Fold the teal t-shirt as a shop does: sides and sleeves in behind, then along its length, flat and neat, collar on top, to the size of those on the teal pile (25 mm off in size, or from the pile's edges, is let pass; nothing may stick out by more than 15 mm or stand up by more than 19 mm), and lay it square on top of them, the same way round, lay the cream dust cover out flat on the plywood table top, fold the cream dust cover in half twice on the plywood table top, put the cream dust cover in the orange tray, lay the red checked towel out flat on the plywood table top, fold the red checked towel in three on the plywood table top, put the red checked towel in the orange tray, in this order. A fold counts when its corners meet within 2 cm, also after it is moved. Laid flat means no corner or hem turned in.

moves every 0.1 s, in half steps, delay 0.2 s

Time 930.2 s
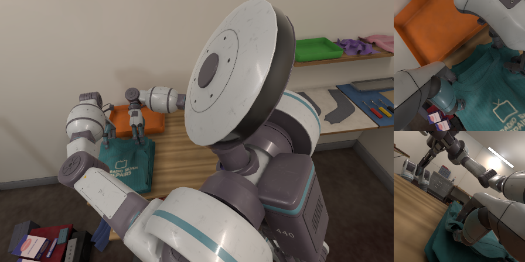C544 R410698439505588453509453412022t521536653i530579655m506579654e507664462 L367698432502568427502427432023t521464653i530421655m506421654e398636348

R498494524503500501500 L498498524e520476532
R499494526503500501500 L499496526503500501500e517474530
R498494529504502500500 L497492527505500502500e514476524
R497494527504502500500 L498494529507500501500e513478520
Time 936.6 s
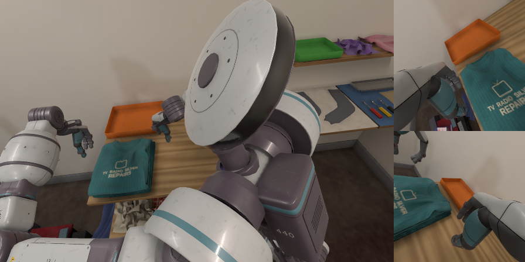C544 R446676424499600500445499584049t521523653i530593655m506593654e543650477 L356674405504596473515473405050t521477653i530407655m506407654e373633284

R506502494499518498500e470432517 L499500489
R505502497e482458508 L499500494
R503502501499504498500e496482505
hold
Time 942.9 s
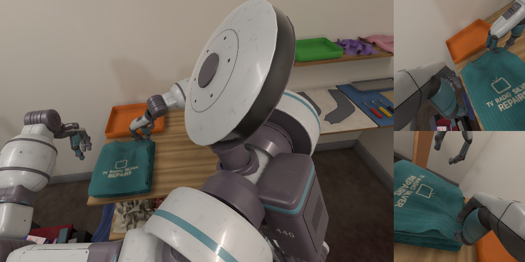C544 R412695440498600500402498522022t521536653i530579655m506579655e545633482 L355674402504596474516474405050t521477653i530407655m506407654e373633281

R542466485499532498500
R551468481499532498500
R555470476501532497500
R555472476501534497500e504490503
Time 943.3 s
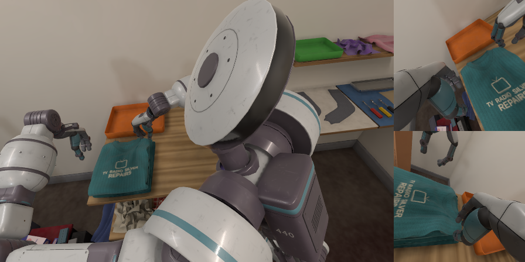C544 R419688437499600499410499543022t521536653i530579655m506579655e547632482 L355675402504596474516474405050t521477653i530407655m506407654e373633281

R555474476501534497500
R551476476499532498500
R548478475499532498500
R545478475501532497500
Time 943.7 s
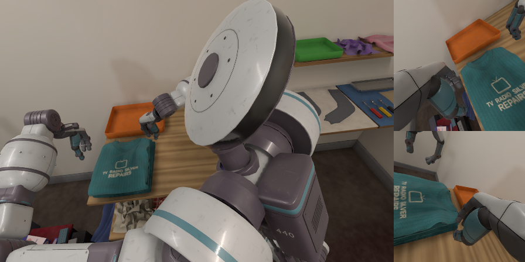C544 R431683432499600499422499563022t521536653i530579655m506579655e548631483 L355675402504596474516474405050t521477653i530407655m506407654e373633281

R545480470501532497500e475502500
R541484470501530497500e473502501
R536486475501526497500e472500500
R528490480501520497500
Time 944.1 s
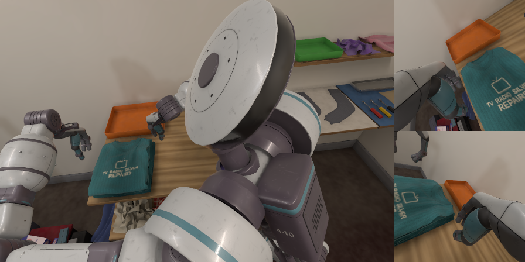C544 R440679427499600499438500578022t521536653i530579655m506579655e545632483 L355675402504596474516474405050t521477653i530407655m506407654e373633281

R519494485500514500500
R509498492
hold
R500500500501500497500
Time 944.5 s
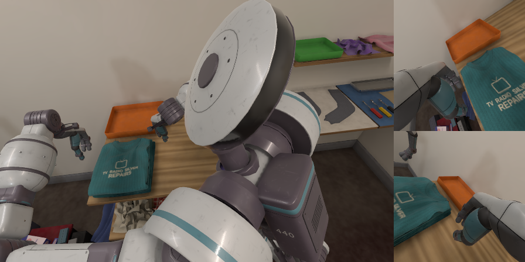C544 R444677424498600500447499585022t521536653i530579655m506579655e542632482 L355674402504596474516474405050t521477653i530407655m506407654e373633281

hold
hold
B499500499
B495504495
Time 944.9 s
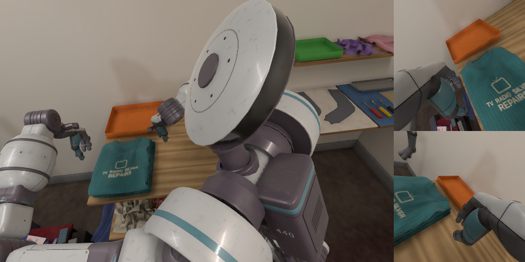C544 R444677424500600500447500585022t521536653i530579655m506579655e541632482 L355675402504596474516474405050t521477653i530407655m506407654e373633281

B487512487
B478521478
B470528470
B464532466
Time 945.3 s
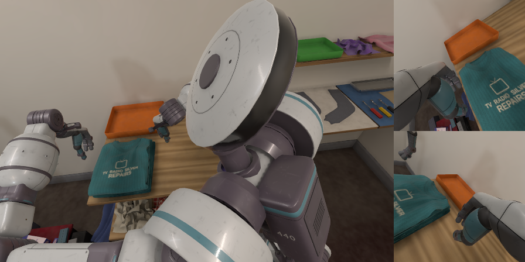C544 R449678422500600499449500586022t521536653i530579655m506579655e548632476 L360675403504596473512473404050t521477653i530407655m506407654e374633281

B462534463
B464533464
B469530468
B475524475
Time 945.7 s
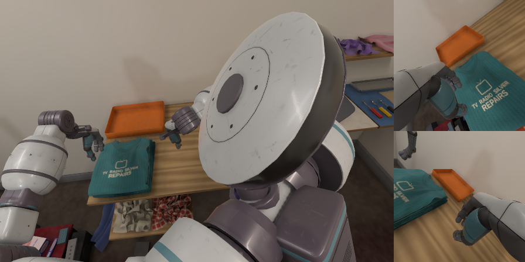C544 R465677409499600500458500591022t521536653i530579655m506579655e569632455 L375674400501596474503474404050t521477653i530407655m506407654e376633278

B483516483
hold
L501502506500500500500 B499501498
L499504507 B500499500
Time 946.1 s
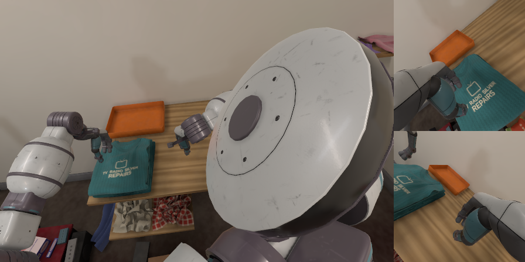C544 R473676402499600501463499593022t521536653i530579655m506579655e579632442 L381674397499597474498474403050t521477653i530407655m506407654e376633276

B499501498
B497502497
B496504496
B495504496
